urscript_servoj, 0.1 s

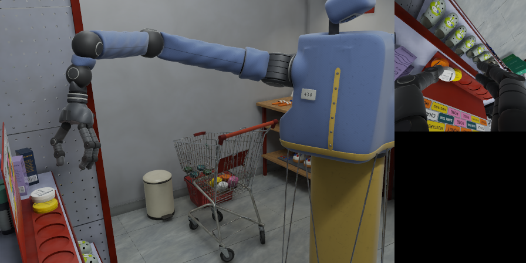R joints 113 44 -109 76 -73 12 12, 981 -416 1214, 30 10 -95, -36 93 -1, 73, tips 0 -49 177, 15 47 178, -15 48 178. Torso joints 775. Base. Camera 1475 588 1589, -69 -66 -28, -68 74 -6
servoj([1.9692, 0.7758, -1.9033, 1.3195, -1.2703, 0.2121, 0.2069])
rq_move(132)
set_thumb([0.000, -0.049, 0.177])
set_index([0.015, 0.047, 0.178])
set_middle([-0.015, 0.048, 0.178])
set_torso([0.775])
set_base([0.000, 0.000, 0.0000])

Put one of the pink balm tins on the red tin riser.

servoj([2.0344, 0.8650, -1.9639, 1.5079, -1.2680, 0.2145, 0.2857])
set_base([0.000, 0.000, -0.0001])
